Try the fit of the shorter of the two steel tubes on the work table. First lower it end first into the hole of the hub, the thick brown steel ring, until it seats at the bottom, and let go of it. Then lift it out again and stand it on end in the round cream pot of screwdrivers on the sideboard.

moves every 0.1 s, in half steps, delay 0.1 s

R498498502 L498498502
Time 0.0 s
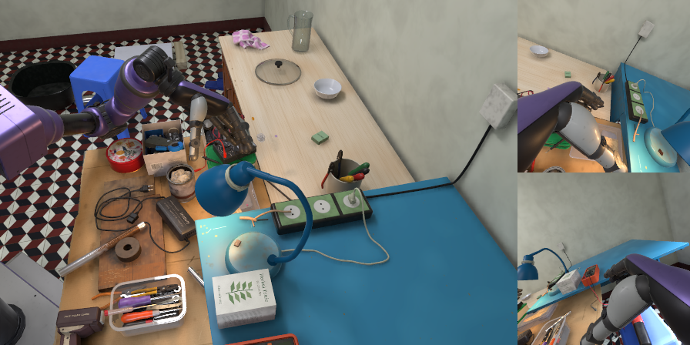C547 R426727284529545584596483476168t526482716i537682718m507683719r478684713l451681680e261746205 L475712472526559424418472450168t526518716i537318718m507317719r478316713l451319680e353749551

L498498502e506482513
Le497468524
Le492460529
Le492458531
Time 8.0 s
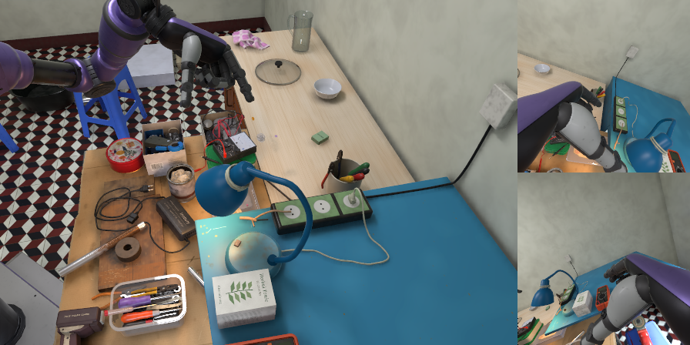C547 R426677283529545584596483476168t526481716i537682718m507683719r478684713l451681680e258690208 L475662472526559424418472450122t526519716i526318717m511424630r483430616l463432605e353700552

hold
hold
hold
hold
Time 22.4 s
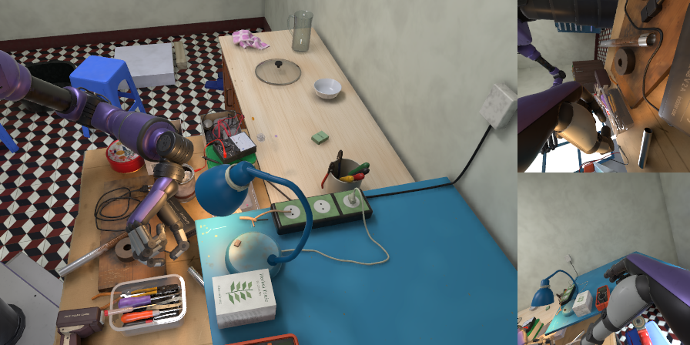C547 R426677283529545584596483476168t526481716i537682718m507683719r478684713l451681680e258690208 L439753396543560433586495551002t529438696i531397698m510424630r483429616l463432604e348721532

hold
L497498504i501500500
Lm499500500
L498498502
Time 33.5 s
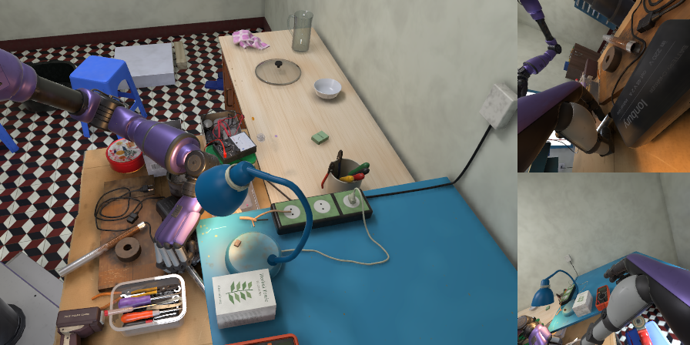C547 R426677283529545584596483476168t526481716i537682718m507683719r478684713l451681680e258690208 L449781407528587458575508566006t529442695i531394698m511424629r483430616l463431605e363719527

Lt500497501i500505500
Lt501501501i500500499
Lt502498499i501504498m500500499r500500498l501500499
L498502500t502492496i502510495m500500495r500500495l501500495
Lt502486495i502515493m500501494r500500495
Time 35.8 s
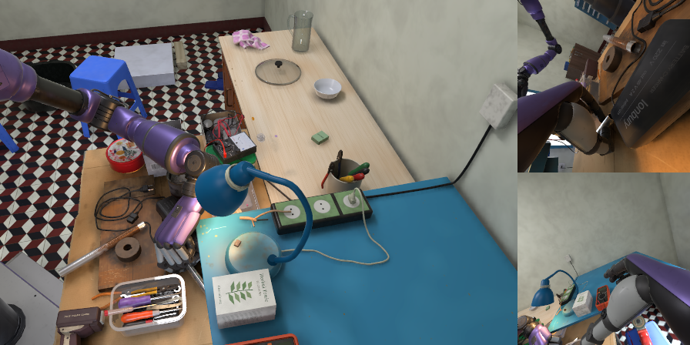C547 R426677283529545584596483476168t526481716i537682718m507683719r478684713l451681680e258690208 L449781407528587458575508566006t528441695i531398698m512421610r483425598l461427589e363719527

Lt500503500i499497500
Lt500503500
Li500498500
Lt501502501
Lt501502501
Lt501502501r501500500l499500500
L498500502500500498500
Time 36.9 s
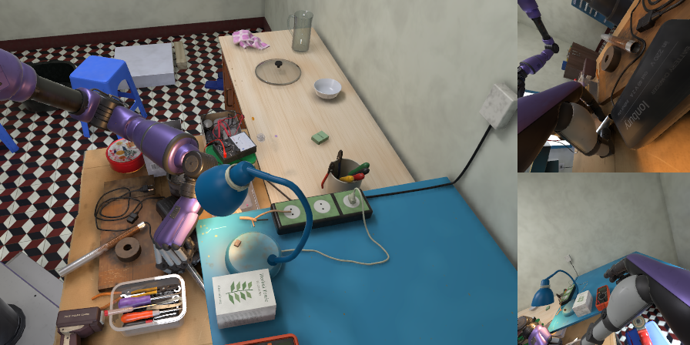C547 R426677283529545584596483476168t526481716i537682718m507683719r478684713l451681680e258690208 L449781407530587460575504566011t528444695i531394697m512421610r484425598l460427589e362719528

hold
L500504502t501502500
hold
hold
L500504502498500502500t501495501i500503501m499503520r500504517l503505515
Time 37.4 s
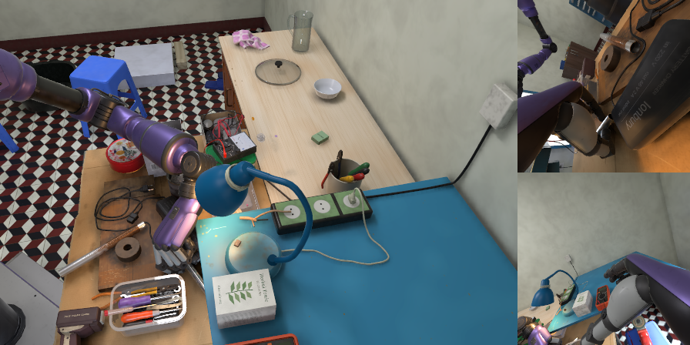C547 R426677283529545584596483476168t526481716i537682718m507683719r478684713l451681680e258690208 L449781407531587461575503566012t529445694i531394697m512421610r483425598l461427589e363718528

L500506502497500504500t501494501
L500506502i500504501
Lt501497501i501505501l500500503
Lt501500500i500502499
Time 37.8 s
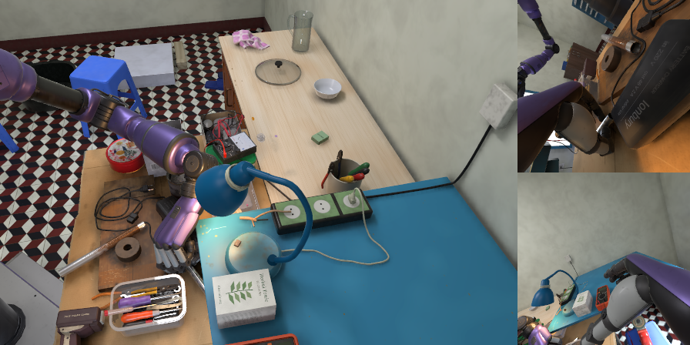C547 R426677283529545584596483476168t526481716i537682718m507683719r478684713l451681680e258690208 L449781407529587459575506566004t529441696i531396698m511424629r483429615l463432604e363719527

Lt501494497i501507496m500499496r499500496l500499497
Lt502489496i502512494m500501494r499500495l501499495
Lt502488496i502513494m500500494r500500495
Lt502488496i502513495m500500494r500499495l501499496
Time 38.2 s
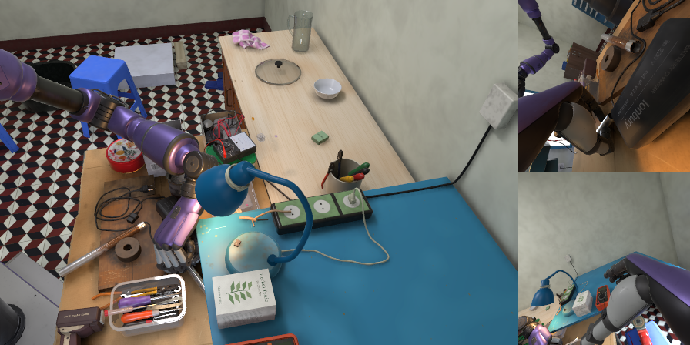C547 R426677283529545584596483476168t526481716i537682718m507683719r478684713l451681680e258690208 L449781407529587460575505566002t528439694i531398697m511424623r483430610l463431600e363719527

Lm500500494r500499495l501499496
Lm500500495r500499495l501499496
Lm500500495r500499495l500499496
Lm500500495r500499495l500499496
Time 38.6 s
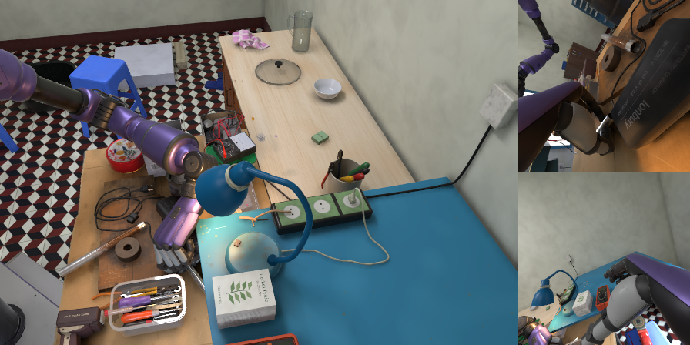C547 R426677283529545584596483476168t526481716i537682718m507683719r478684713l451681680e258690208 L449781407530587460575505566002t528439694i531398697m511424616r483429604l463429594e363719527

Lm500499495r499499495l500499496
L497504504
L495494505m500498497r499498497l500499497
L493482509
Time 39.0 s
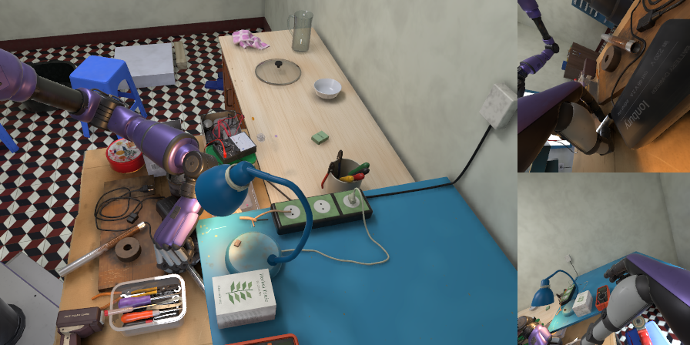C547 R426677283529545584596483476168t526481716i537682718m507683719r478684713l451681680e258690208 L448781408529587460575505566003t529439695i531399697m511423611r482428599l462428590e363718528

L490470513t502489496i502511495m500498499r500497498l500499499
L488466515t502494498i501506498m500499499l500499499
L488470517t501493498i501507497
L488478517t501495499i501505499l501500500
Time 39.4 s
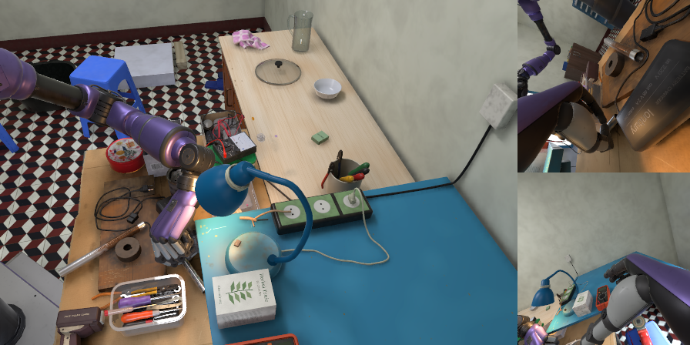C547 R426677283529545584596483476168t526481716i537682718m507683719r478684713l451681680e258690208 L446774411530587460575505566000t530433692i532405694m511421609r483425597l461426588e361716532

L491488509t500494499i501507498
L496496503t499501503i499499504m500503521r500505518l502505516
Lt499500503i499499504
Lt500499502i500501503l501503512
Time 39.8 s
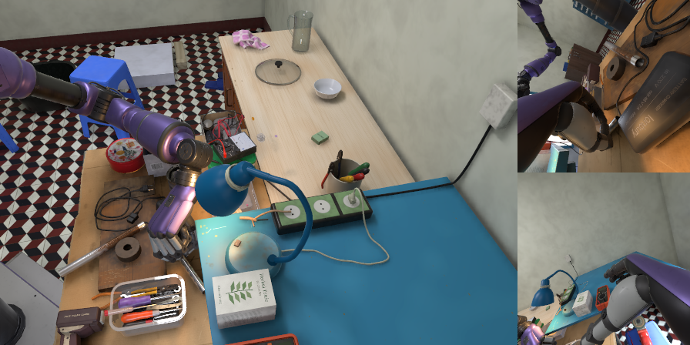C547 R426677283529545584596483476168t526481716i537682718m507683719r478684713l451681680e258690208 L445773412530587460575505566000t530432695i532406698m512425626r483430612l463431602e360715533

Lt500496501m499499504
L498498500t500506500i499493499
L501500496499504496500t500514500i498485499
L503504490495506491500t500514500
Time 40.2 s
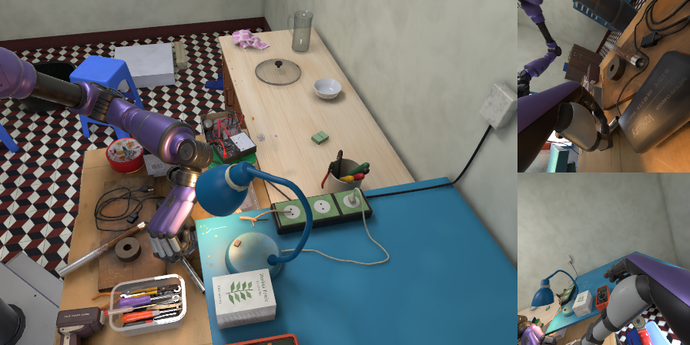C547 R426677283529545584596483476168t526481716i537682718m507683719r478684713l451681680e258690208 L445773411530586459576505565000t530437696i531399698m511424630r483430615l463432605e361715533

L505504491495508491500i499492500
L503504490495508493500
L506502489495506493500
L504506488495506491500l501500500
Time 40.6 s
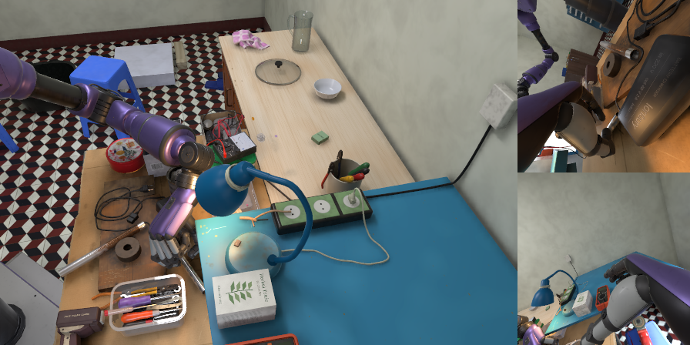C547 R426677283529545584596483476168t526481716i537682718m507683719r478684713l451681680e258690208 L447774408532582454580503560011t530445696i530391698m511424630r483430615l463432605e361717531

L505508491495506491500
L505514491497506494500
L505518493497504496500
R498498502 L505518495496502497500
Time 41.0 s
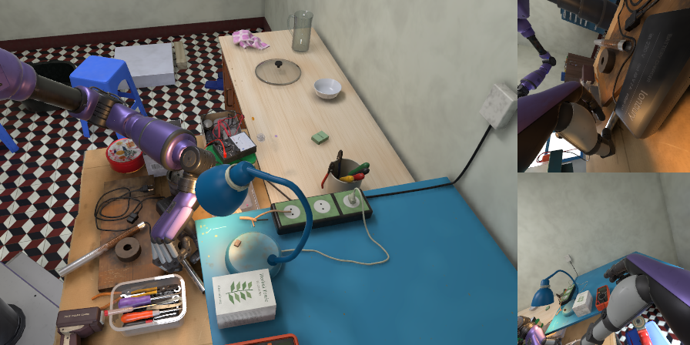C547 R426677283529545584596483476168t526481716i537682718m507683719r478684713l451681680e258690208 L449777405534579450583500557011t530445696i530391698m511424630r483430615l463432605e361718529

L504514497495502495500
L506512497495502493500m499500500
L506508499493502493500
L508502499491502493500
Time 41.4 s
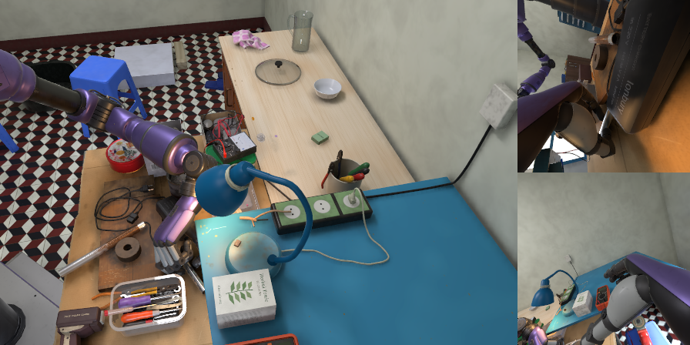C547 R426677283529545584596483476168t526481716i537682718m507683719r478684713l451681680e258690208 L451780404536575445584500555011t530445696i531391698m510424630r483430615l463432605e359720527

L508500499491502493500
L506502499493500493500
L504502497493498493500i501500500
L506500497491498491500
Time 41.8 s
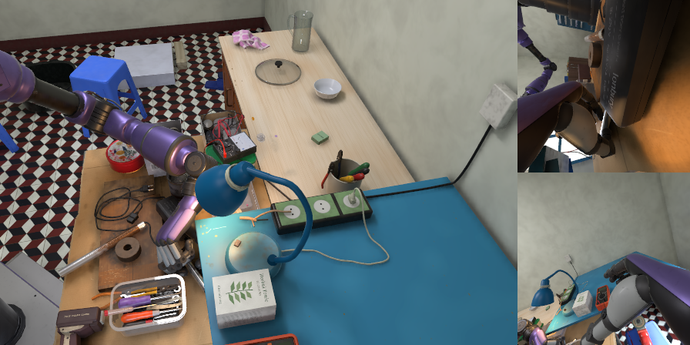C547 R426677283529545584596483476168t526481716i537682718m507683719r478684713l451681680e258690208 L453780403539569440584499554011t530445696i531391698m510424630r483430615l463432605e356722526

L506500499491498491500m499500500
L504502497491498493500
L504502497491498493500
L506502499491496493500
